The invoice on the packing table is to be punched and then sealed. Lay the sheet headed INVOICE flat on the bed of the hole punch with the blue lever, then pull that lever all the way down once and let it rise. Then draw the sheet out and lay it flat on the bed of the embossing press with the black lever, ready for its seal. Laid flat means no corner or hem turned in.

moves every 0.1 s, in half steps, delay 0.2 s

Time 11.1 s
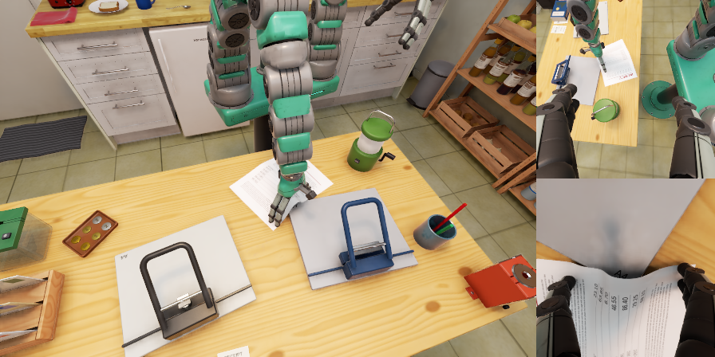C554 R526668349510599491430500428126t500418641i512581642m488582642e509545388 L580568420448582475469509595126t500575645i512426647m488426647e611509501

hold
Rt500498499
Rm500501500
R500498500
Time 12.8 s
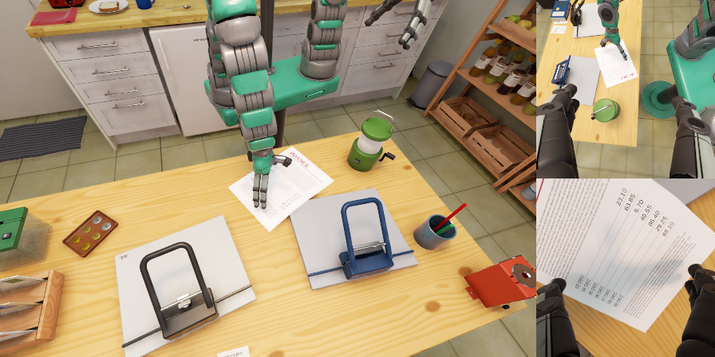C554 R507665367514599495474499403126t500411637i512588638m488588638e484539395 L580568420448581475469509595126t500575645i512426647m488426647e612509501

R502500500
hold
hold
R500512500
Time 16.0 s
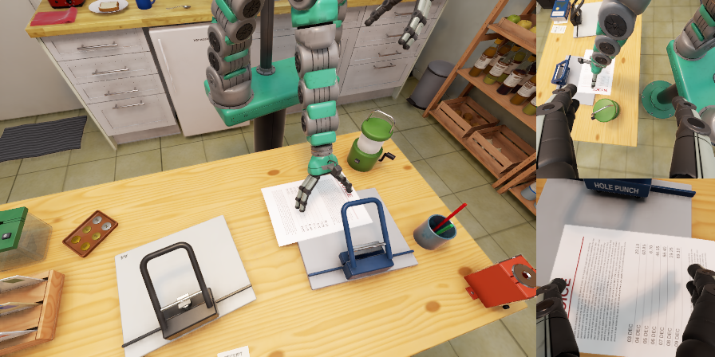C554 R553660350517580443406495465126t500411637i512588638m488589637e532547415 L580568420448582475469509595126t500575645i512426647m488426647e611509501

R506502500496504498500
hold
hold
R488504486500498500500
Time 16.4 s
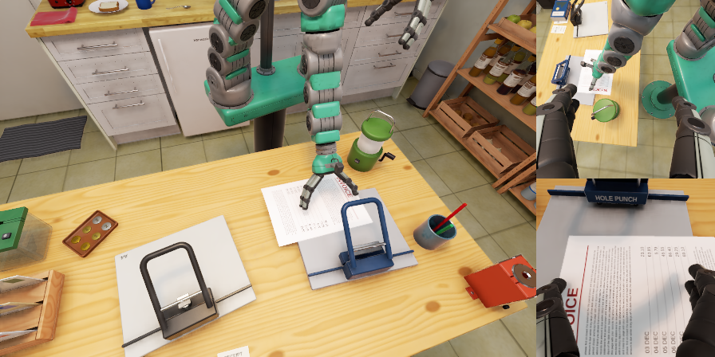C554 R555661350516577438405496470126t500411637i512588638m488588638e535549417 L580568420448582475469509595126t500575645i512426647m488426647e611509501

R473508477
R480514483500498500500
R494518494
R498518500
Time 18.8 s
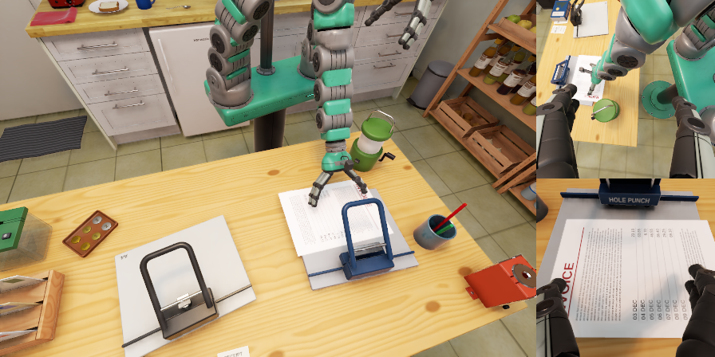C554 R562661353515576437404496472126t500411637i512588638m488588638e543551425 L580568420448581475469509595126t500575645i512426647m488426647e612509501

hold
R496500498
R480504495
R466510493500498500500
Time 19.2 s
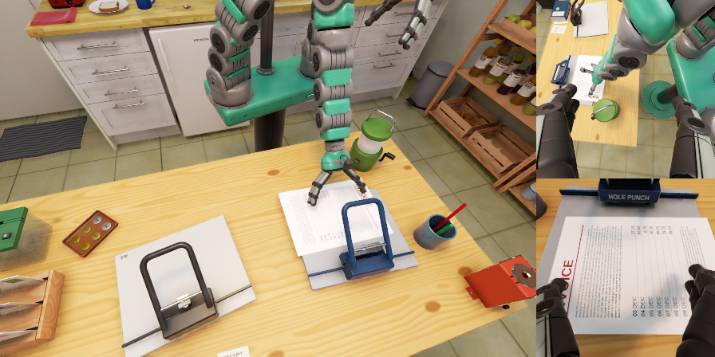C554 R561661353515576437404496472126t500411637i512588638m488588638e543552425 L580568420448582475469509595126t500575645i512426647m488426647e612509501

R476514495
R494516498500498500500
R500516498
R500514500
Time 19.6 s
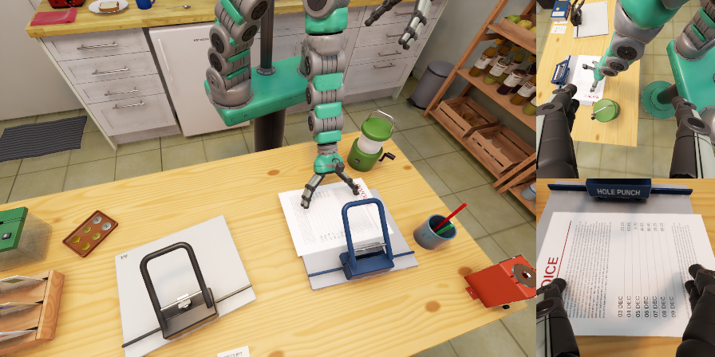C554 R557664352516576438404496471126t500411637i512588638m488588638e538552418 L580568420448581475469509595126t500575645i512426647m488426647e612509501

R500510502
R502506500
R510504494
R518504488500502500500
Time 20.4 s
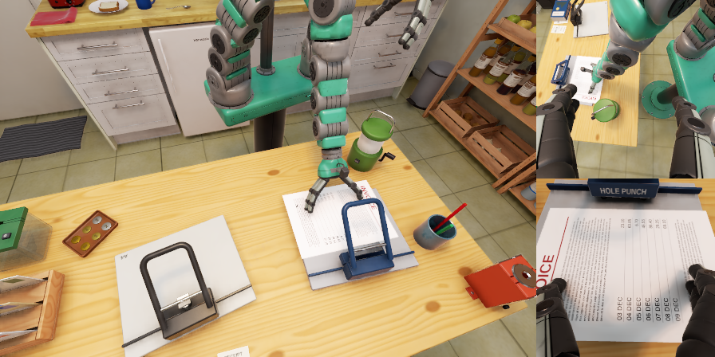C554 R561665348515576437404496472126t500411637i512588638m488588637e543555418 L580568420448582475469509595126t500575645i512426647m488426647e611509501

R500504500m500499501
hold
R500504498
R504504488
R507506476
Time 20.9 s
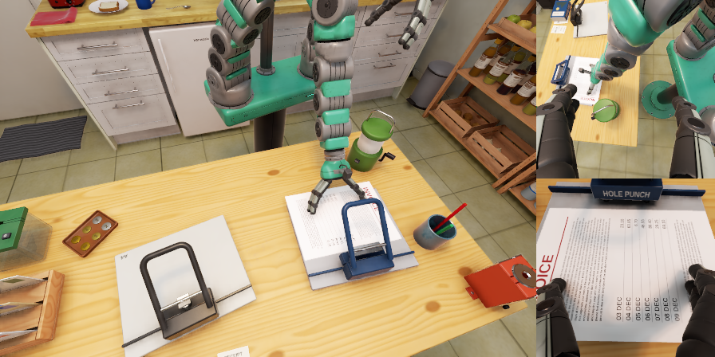C554 R562665348515576437404496472126t500411637i512588638m488588638e544555418 L580568420448582475469509595126t500575645i512426647m488426647e611509501

R511506470
R513504466500502500500t500501500
R509506466
R507506472
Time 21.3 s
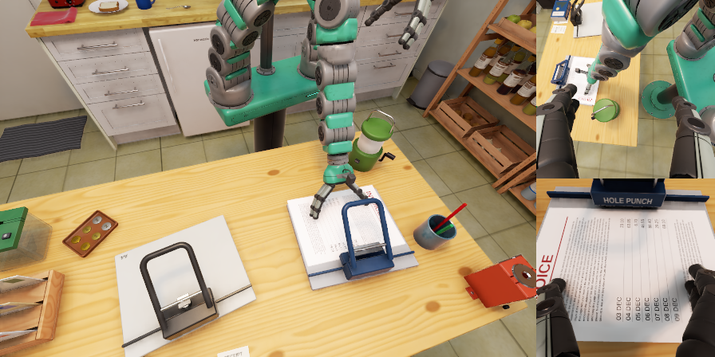C554 R564665341514576437404496473126t500411636i512588638m488588638e546557416 L580568420448582475469509595126t500575645i512426647m488426647e611509501

R504504484
hold
hold
hold
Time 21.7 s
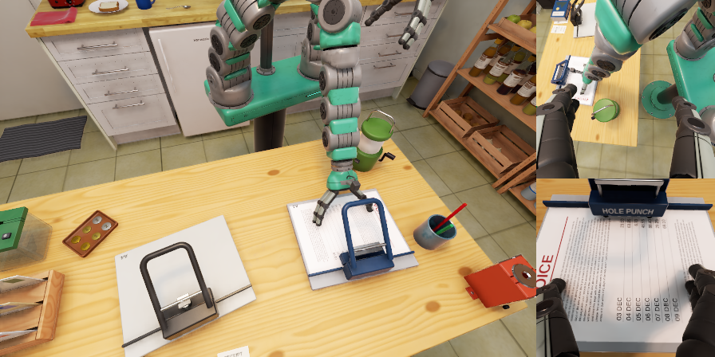C554 R565665339514577437404496473126t500411636i512588638m488588637e547558415 L580568420448582475469509595126t500575645i512426647m488426647e611509501

R500482498t500499499i500502499m500501500
R500456498t500494495i500507496m500506496
R498428500498502500500t500489491i500512492m500512492
R496408502498506500500t500489491i500512492m500513492
R496400502498508500500m500509494
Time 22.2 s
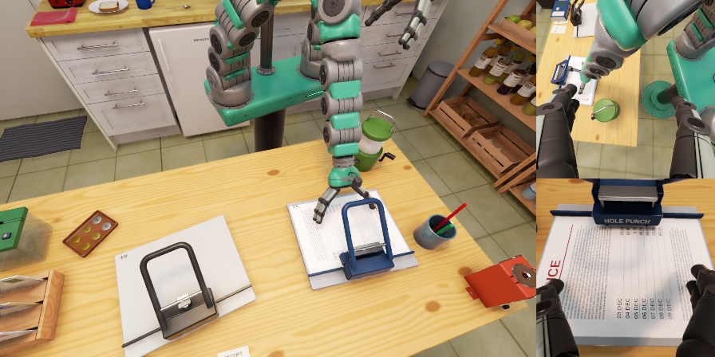C554 R565657339514576437404496474126t500405632i512594634m488594634e546554421 L580568420448582475469509595126t500575645i512426647m488426647e612509501

R494400502498508500500
R492400502498508500500
R492400500498508500500e487472548
R484404492496510500500e483466526
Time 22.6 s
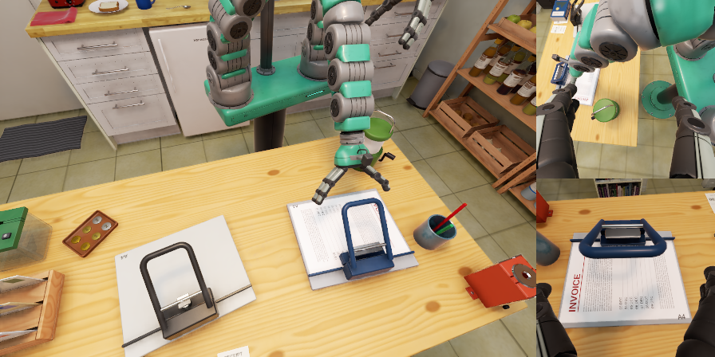C554 R563631339510575434402496480126t500398626i512601629m488602629e546549438 L580568420448582475469509595126t500575645i512426647m488426647e611509501

R473414479496510500500e480462507
R461462459496512500500e483480474
R448514439494512500500e489506446
R444548435496510500500e492524436
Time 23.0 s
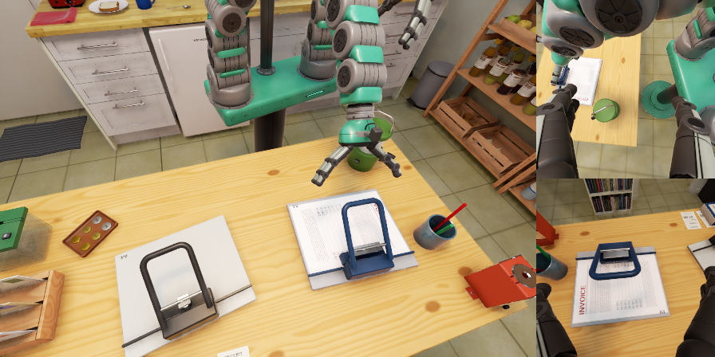C554 R558618334505573432401495487126t500398626i512601629m488603628e542543439 L580568420448581475469509595126t500575645i512426647m488426647e611509501

R450558443496508500500
R461548457
R473532471498504498500
R486518484
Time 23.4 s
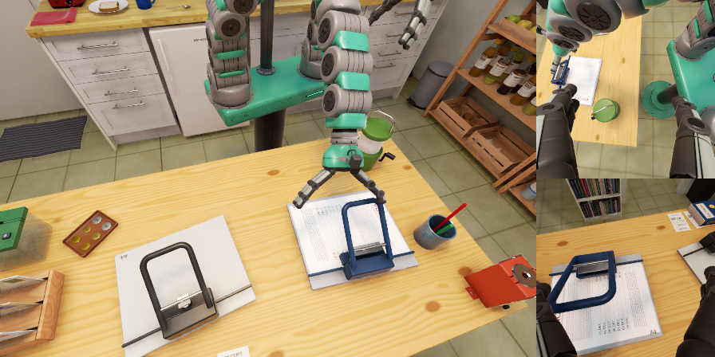C554 R546629321501571430400495494126t500398626i512601629m488603628e541547426 L580568420448581475469509595126t500575645i512426647m488426647e612509501

R498506494498500500500
hold
hold
R500512502496504500500
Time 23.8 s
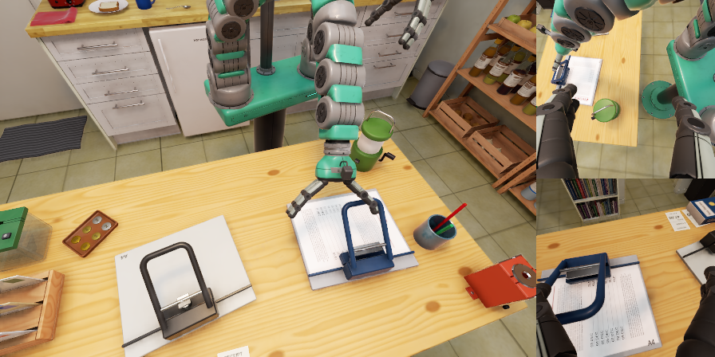C554 R545631320501571430400495494126t500398626i512601629m488603628e540549423 L580568420448582475469509595126t500575645i512426647m488426647e612509501

R498526506494510500500
R498534508494514500500
R498536510494514500500e527552521
R496540514496510500500e520536513
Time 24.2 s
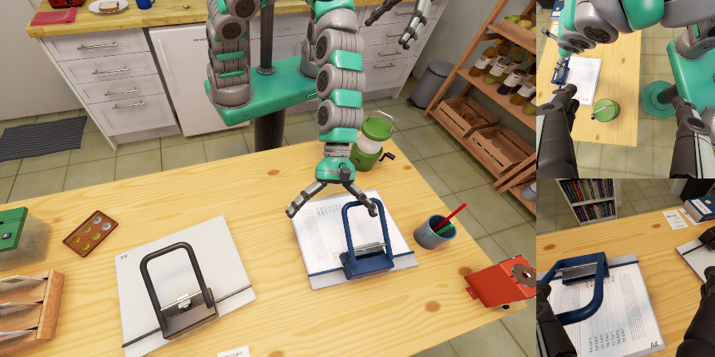C554 R545635321496568427400495501126t500398626i512601629m488603628e545557427 L580568420448582475469509595126t500575645i512426647m488426647e611509501

R495544520e516526510
R495550522500502502500e514526508
R495556520e516530504
R494558518
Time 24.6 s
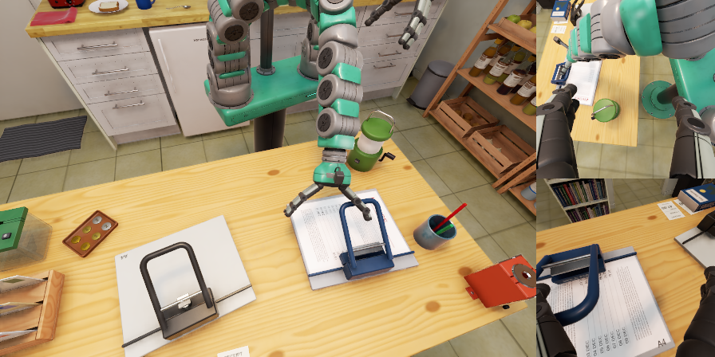C554 R544645325493567426400497506126t500397625i512601629m488603628e548562429 L580568420448582475469509595126t500575645i512426647m488426647e611509501

R494558516
R496550510
R494548508
R494546504
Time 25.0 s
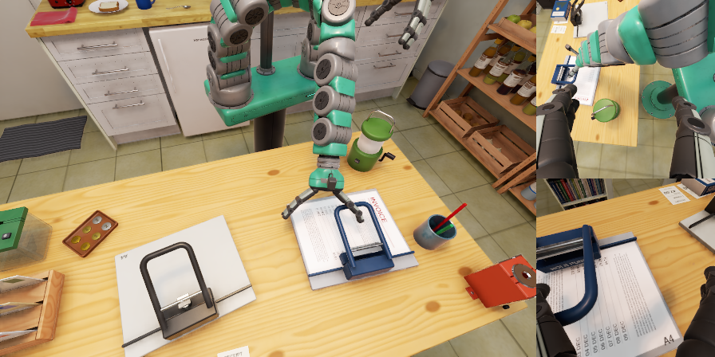C554 R544653328495568427400499506126t500397625i512601629m488603628e549565427 L580568420448582475469509595126t500575645i512426647m488426647e611509501

R494540502
R494530500t500501501
hold
hold
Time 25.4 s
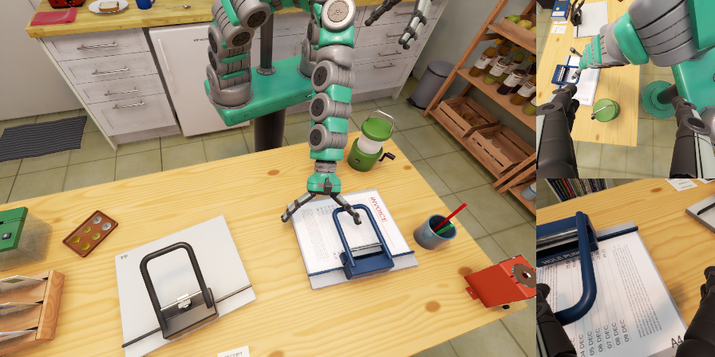C554 R544659328496569428400502507126t500397625i512601629m488603628e549566424 L580568420448582475469509595126t500575645i512426647m488426647e612509501

R494492498t500502501
R494470496
R498454490
R498450486
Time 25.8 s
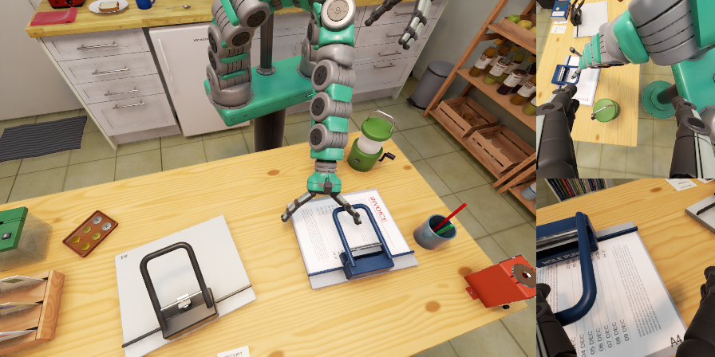C554 R544655328495569428400501507126t500399626i512601629m488603628e549564426 L580568420448582475469509595126t500575645i512426647m488426647e611509501

R500448482
R501444476
R501442478t500499500e492478504
R500440484
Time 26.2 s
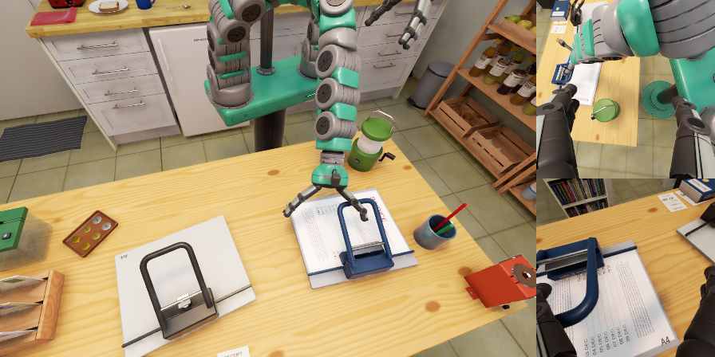C554 R545642324494568427400498507126t500399626i512601629m488603628e547560428 L580568420448582475469509595126t500575645i512426647m488426647e611509501

R500446492
R500452498
R500470500
hold
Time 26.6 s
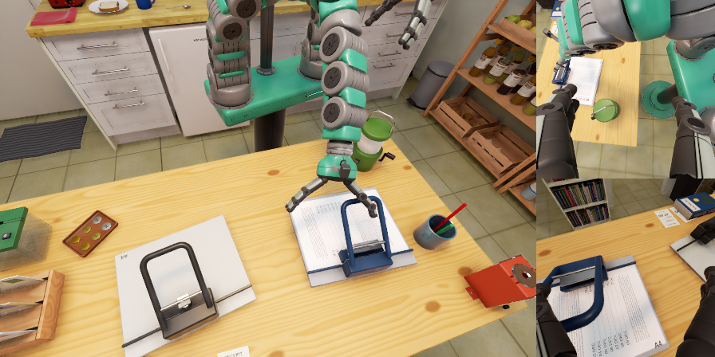C554 R545630322492567426400495506126t500398626i512601629m488603628e545553428 L580568420448582475469509595126t500575645i512426647m488426647e611509501

hold
hold
R486490512500496500500t500503502i500497502m500497502
R473476527502492500500t500508507i500490506m500490506
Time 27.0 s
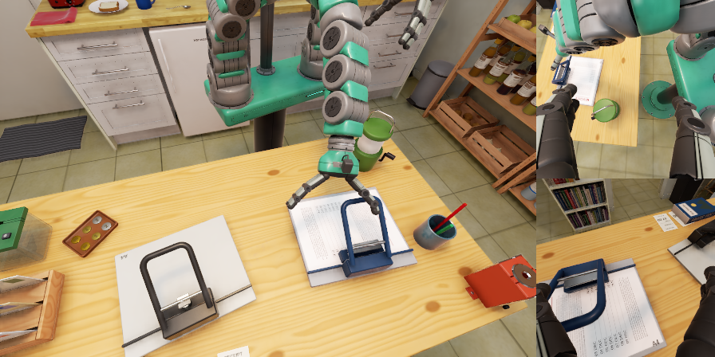C554 R544629322493567426400495506126t500398626i512601629m488602629e544553429 L580568420448582475469509595126t500575645i512426647m488426647e611509501

R461464541502488500500t500512510i500487508m500487508
R455460555504484502500t500501500i500499500m500499500
R490466560506478502500t500501500i500499500m500500499
R528480559506476502500t500504503i500497502m500496502
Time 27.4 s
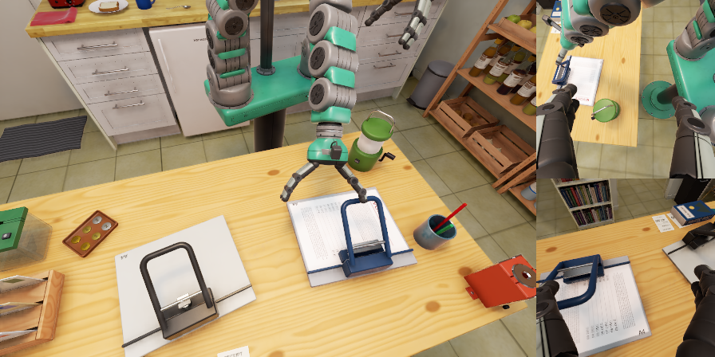C554 R537622331499568427400495496126t500407633i512592635m488592635e534538433 L580568420448581475469509595126t500575645i512426647m488426647e612509501

R559502542506478502500t500502503
R577524524506480502500t500502502i500496503m500495503
R578548512506480502500t500499500i500499501m500501500
R568564506506480500500t500501501i500499501m500501500
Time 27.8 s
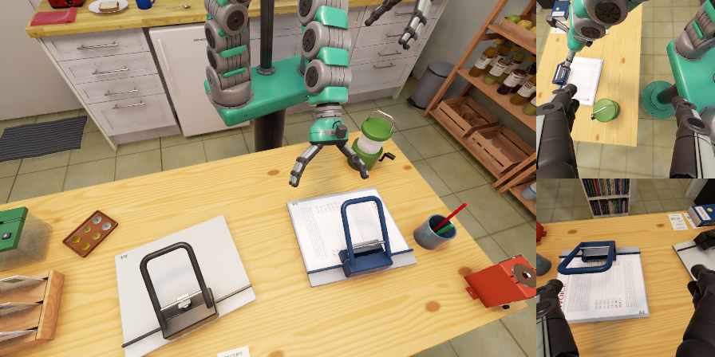C554 R549622340510571431402494479126t500408634i512589637m488589636e531533437 L580568420448582475469509595126t500575645i512426647m488426647e611509501

R558576502504482500500t500503502m500500501
R552580501504482500500t500503502i500498501m500499501
R552584501504482500500m500498501
R550582499504482498500t500501501i500499500m500498501
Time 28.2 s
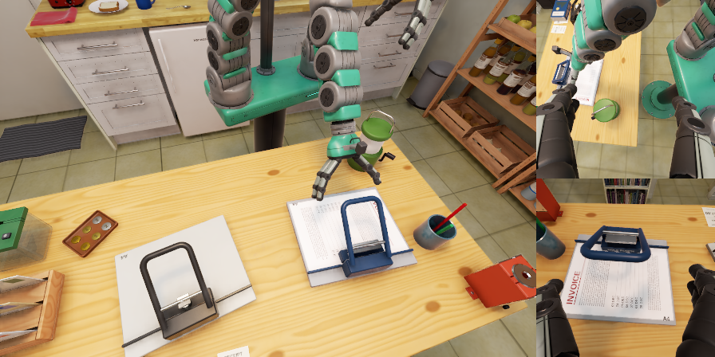C554 R562638341519574435406494466126t500410636i512588638m488590637e537540428 L580568420448582475469509595126t500575645i512426647m488426647e611509501

R548578499504482498500i500501500
R546574499504482500500
R536558499504486500500
R524540497502490498500
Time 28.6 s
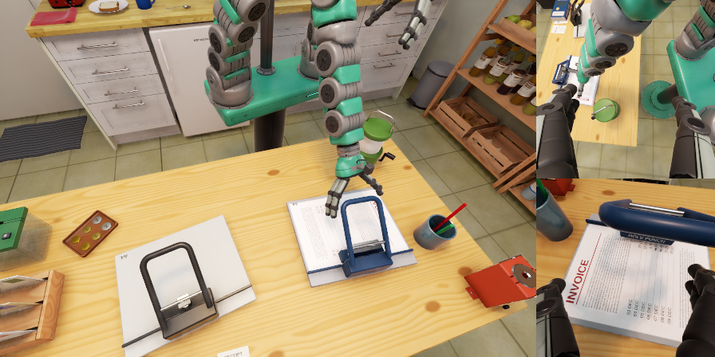C554 R573655342526576441411495454126t500411637i512588638m488588638e542550416 L580568420448582475469509595126t500575645i512426647m488426647e611509501

R514520498
hold
R500500500
hold
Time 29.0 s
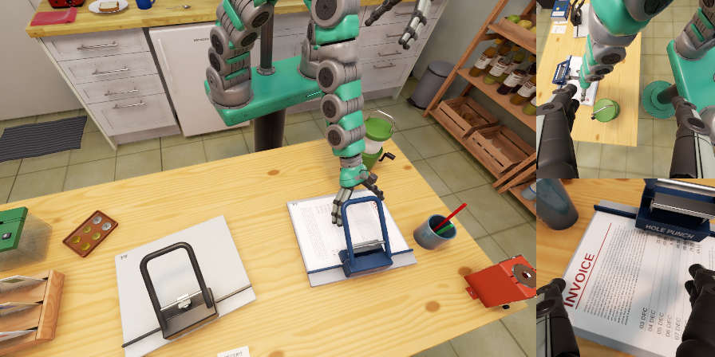C554 R576661341529576442414496450126t500411637i512588638m488588638e542554411 L580568420448582475469509595126t500575645i512426647m488426647e611509501

R500502500
R500512500
R500522498
R500524498
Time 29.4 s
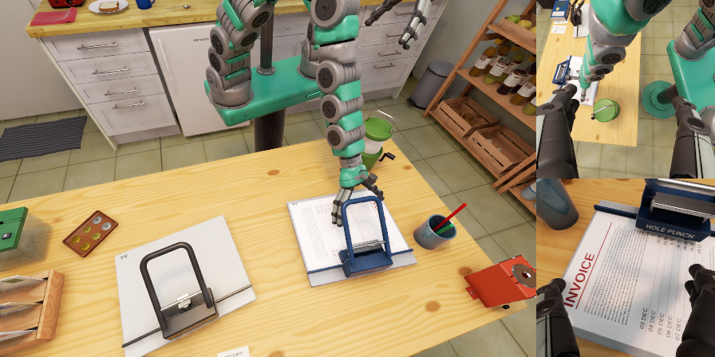C554 R576662341530576442414496450126t500411637i512588638m488588638e543554411 L580568420448582475469509595126t500575645i512426647m488426647e611509501

R500518500
R500510502
hold
R490504502500502502500e506504510
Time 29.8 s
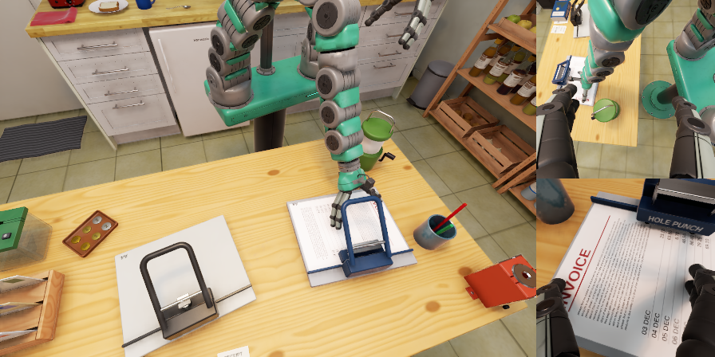C554 R576665341530576443414496450126t500411637i512588638m488588638e543557409 L580568420448582475469509595126t500575645i512426647m488426647e611509501

R478506507e498502510
R460506513500504500500t500501500
R446504517500506500500
R435504522500510502500
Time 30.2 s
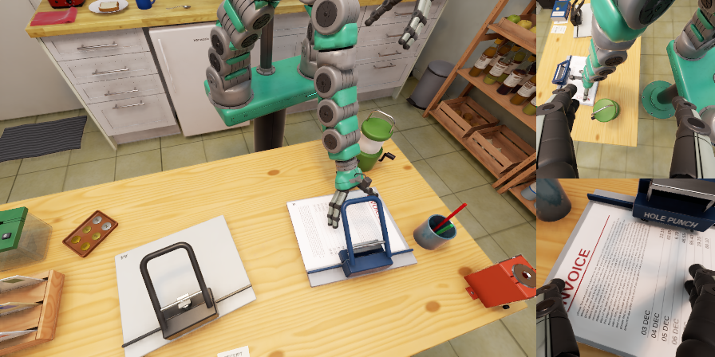C554 R572665343529576442413496451126t500410636i512588638m488588638e542556411 L580568420448581475469509595126t500575645i512426647m488426647e612509501

R431504526500518502500t500501501
R439504524500524500500
R447504521502528500500t500502502
R454504517502528502500
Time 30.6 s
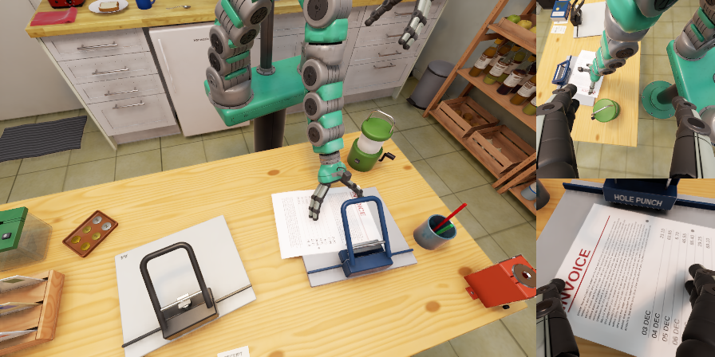C554 R557666348520576439407496464126t500410636i512588638m488588637e539555416 L580568420448581475469509595126t500575645i512426647m488426647e612509501

R462504513500524502500
R470504511500518502500m500500501
R476502509500514502500
R484486504
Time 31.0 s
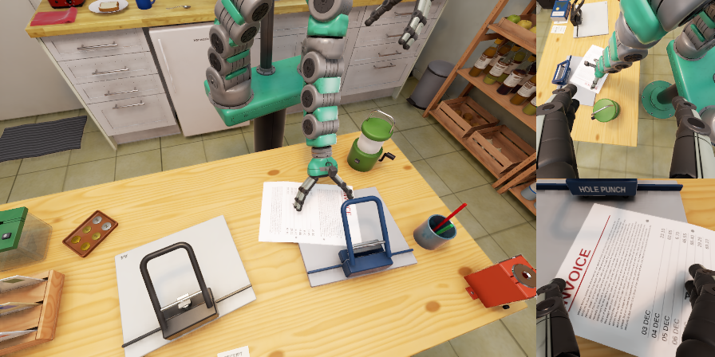C554 R550665351511577437403496478126t500411637i512588638m488588638e542556424 L580568420448582475469509595126t500575645i512426647m488426647e611509501

R488468494504502500500
R477468471518500500500t500500499
R463478447534500499500
R454488433542498499500t500499499m500500499
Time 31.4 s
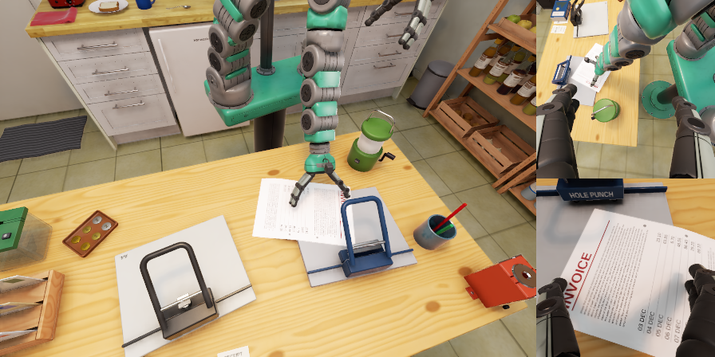C554 R545660347509582444402498480126t500412637i512588638m488588638e537550421 L580568420448581475469509595126t500575645i512426647m488426647e612509501

R448494429544498499500
R459508447532498499500
R477522473516498498500
R494522490
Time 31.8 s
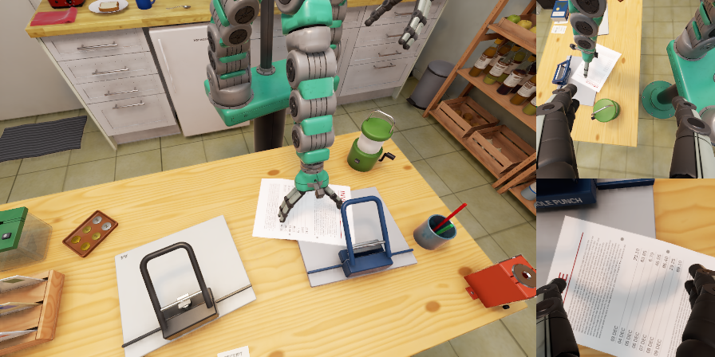C554 R536661336510594468402504479126t500411636i512588638m488588638e519544396 L580568420448581475469509594126t500575645i512426647m488426647e612509501

hold
hold
hold
R500512500
R500524502
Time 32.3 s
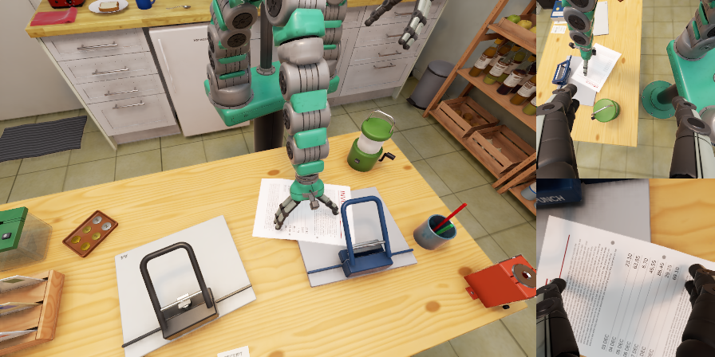C554 R536663335511594469402505479126t500411636i512588638m488588637e518546392 L580568420448582475469509595126t500575645i512426647m488426647e611509501

R500524502
R500516500
R500510500
hold
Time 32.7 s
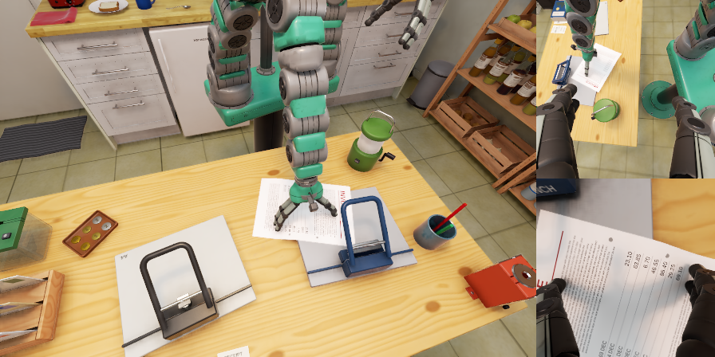C554 R536668335511594469402505479126t500411636i512588638m488588637e518549390 L580568420448582475469509595126t500575645i512426647m488426647e611509501

R494506504500504502500
R484506508500508502500m500500501
R470504517500514500500t500501501
R457504525500520500500
